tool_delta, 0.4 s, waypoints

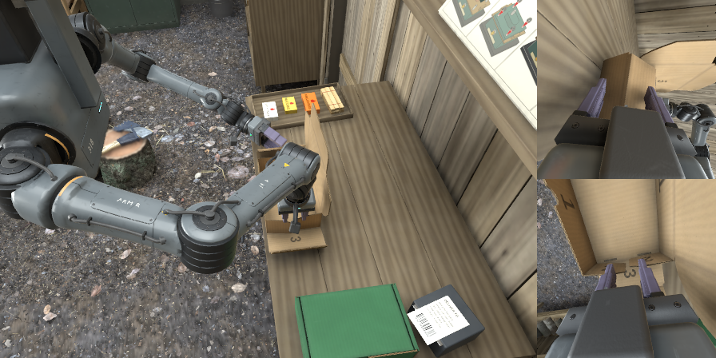R 31 907 633, -3 98 21, 99 0 11, 42. L 1 914 911, 78 23 -59, 4 -95 -32, 71. Base. Camera 989, -3 76 65, 100 5 0

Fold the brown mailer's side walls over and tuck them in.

R500500504500500500501 L485513515519499520494
